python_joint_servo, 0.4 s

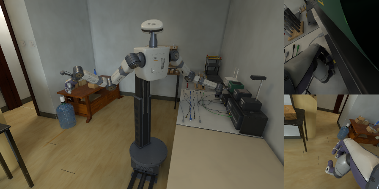R joints -44 15 103 109 8 -105 87, -192 -694 286, 5 -33 -94, -99 -13 0, 11, tips 17 28 106, 17 66 108, 7 43 74, -10 40 66, -21 39 59. L joints 6 46 7 51 5 -67 111, 353 770 15, 21 14 -97, 57 -82 0, 0, tips 16 -38 106, 18 -58 108, 7 -45 62, -10 -43 55, -22 -42 50. Torso joints 831. Base. Camera 1029 -828 719, -75 54 -39, 59 81 -1
right.servo_j([-0.767, 0.264, 1.804, 1.902, 0.142, -1.841, 1.517])
right.gripper.move(0.011)
right.move_thumb(0.017, 0.028, 0.106)
right.move_index(0.017, 0.066, 0.108)
right.move_middle(0.007, 0.043, 0.074)
right.move_ring(-0.010, 0.040, 0.066)
right.move_little(-0.021, 0.039, 0.059)
left.servo_j([0.106, 0.807, 0.123, 0.892, 0.095, -1.172, 1.942])
left.gripper.move(0.000)
left.move_thumb(0.016, -0.038, 0.106)
left.move_index(0.018, -0.058, 0.108)
left.move_middle(0.007, -0.045, 0.062)
left.move_ring(-0.010, -0.043, 0.055)
left.move_little(-0.022, -0.042, 0.050)
torso.move(0.831)
base.move(0.000, 0.000, 0.000)

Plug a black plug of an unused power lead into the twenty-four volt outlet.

right.servo_j([-0.766, 0.262, 1.804, 1.910, 0.141, -1.847, 1.518])
right.gripper.move(0.012)
right.move_index(0.018, 0.066, 0.108)
right.move_ring(-0.010, 0.041, 0.066)
left.servo_j([0.153, 0.806, 0.106, 0.843, 0.086, -1.151, 1.930])
left.move_thumb(0.023, -0.067, 0.082)
left.move_index(0.027, -0.027, 0.078)
